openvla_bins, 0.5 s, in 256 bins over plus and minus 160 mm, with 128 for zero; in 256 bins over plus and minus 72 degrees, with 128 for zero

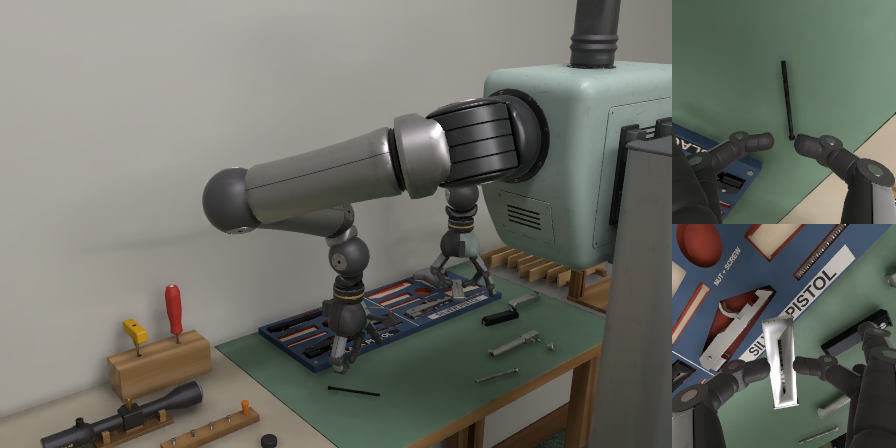R 295 153 1619, 2 95 30, 100 1 -9, 19, tips 0 -21 129, 23 78 145, 0 16 131, -23 79 144. L 24 280 1319, 0 95 32, -43 29 -86, 17, tips 0 18 129, 23 -103 129, 0 -16 131, -23 -103 129. Base. Camera 739, 0 -95 -32

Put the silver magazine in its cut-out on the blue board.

157 118 221 127 208 152 9 128 128 128 128 128 128 128 128 128 128 128 128 130 153 130 128 114 123 34 128 128 128 128 128 128 128 128 128 128 128 128 128 128 128
